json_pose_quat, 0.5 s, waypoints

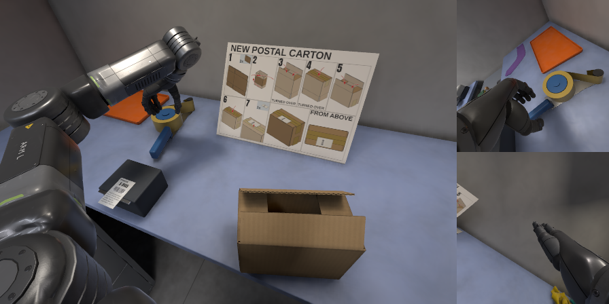R 560 -301 1113, 55 15 -82, 79 21 57, 30, tips 55 104 74, 26 144 96, 4 153 102, -17 142 101, -40 124 84. L 459 575 934, 3 3 -100, 32 -95 -2, 50, tips 15 -15 124, 21 -80 125, 4 -79 125, -13 -80 122, -27 -82 109. Base. Head 37 39. Camera 120 52 1305, 54 47 -70, 60 -80 -7
{"right": {"position": [0.560, -0.301, 1.113], "rotation": [0.183, 0.580, 0.757, 0.239], "gripper": 0.030, "thumb": [0.055, 0.104, 0.074], "index": [0.026, 0.144, 0.096], "middle": [0.004, 0.153, 0.102], "ring": [-0.017, 0.142, 0.101], "little": [-0.040, 0.124, 0.084]}, "left": {"position": [0.459, 0.575, 0.934], "rotation": [0.011, -0.986, -0.163, -0.015], "gripper": 0.050, "thumb": [0.015, -0.015, 0.124], "index": [0.021, -0.080, 0.125], "middle": [0.004, -0.079, 0.125], "ring": [-0.013, -0.080, 0.122], "little": [-0.027, -0.082, 0.109]}, "base": [0.000, 0.000, 0.000], "head": [0.644, 0.682]}

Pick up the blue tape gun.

{"right": {"position": [0.560, -0.300, 1.113], "ring": [-0.018, 0.144, 0.098], "little": [-0.041, 0.124, 0.085]}, "left": {"position": [0.447, 0.615, 0.905], "rotation": [-0.002, -0.975, -0.222, 0.002], "thumb": [0.015, -0.014, 0.124], "middle": [0.004, -0.080, 0.125]}, "base": [0.000, 0.000, -0.001], "head": [0.643, 0.682]}
